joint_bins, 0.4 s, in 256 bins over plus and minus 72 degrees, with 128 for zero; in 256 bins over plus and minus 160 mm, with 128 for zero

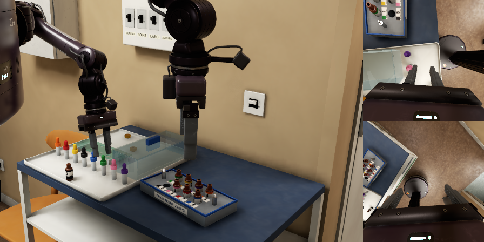R joints 135 32 -130 98 -72 34 148, 504 -199 356, 0 0 -100, 0 -100 0, 110. L joints 92 103 -122 133 -55 -13 60, 279 318 119, 13 -20 -97, -80 -60 2, 33. Torso joints 893. Base. Camera 452 -897 620, 6 95 -31, 100 -5 2

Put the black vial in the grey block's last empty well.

128 127 128 127 128 129 127 255 115 167 126 132 138 136 82 76 126 128 128 128
